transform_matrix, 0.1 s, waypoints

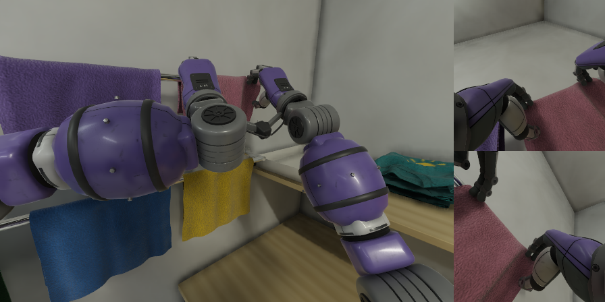R 729 -75 1413, 94 29 -19, 16 13 98, 44, tips 15 17 125, 24 76 125, 6 76 125, -10 40 66. L 622 64 1413, 94 29 -19, -16 -12 -98, 44, tips 15 -17 124, 24 -77 125, 7 -76 125, -10 -40 67. Base. Head 0 15. Camera 166 0 1396, 97 0 -26, 0 -100 0
right matrix: -0.312 0.160 0.937 0.729 0.947 0.129 0.293 -0.075 -0.074 0.979 -0.192 1.413; gripper: 0.044; thumb: 0.015 0.017 0.125; index: 0.024 0.076 0.125; middle: 0.006 0.076 0.125; ring: -0.010 0.040 0.066
left matrix: 0.308 -0.164 0.937 0.622 -0.949 -0.123 0.290 0.064 0.067 -0.979 -0.193 1.413; gripper: 0.044; thumb: 0.015 -0.017 0.124; index: 0.024 -0.077 0.125; middle: 0.007 -0.076 0.125; ring: -0.010 -0.040 0.067
base: 0.000 0.000 0.000
head: 0.000 0.262

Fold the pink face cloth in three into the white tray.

right matrix: -0.310 0.132 0.942 0.725 0.949 0.104 0.297 -0.079 -0.059 0.986 -0.157 1.401; gripper: 0.045; thumb: 0.015 0.018 0.125; index: 0.025 0.078 0.125; ring: -0.010 0.040 0.065
left matrix: 0.308 -0.162 0.938 0.616 -0.949 -0.120 0.291 0.060 0.066 -0.980 -0.190 1.403; thumb: 0.015 -0.018 0.124; index: 0.023 -0.077 0.125; ring: -0.010 -0.040 0.066
head: 0.001 0.264
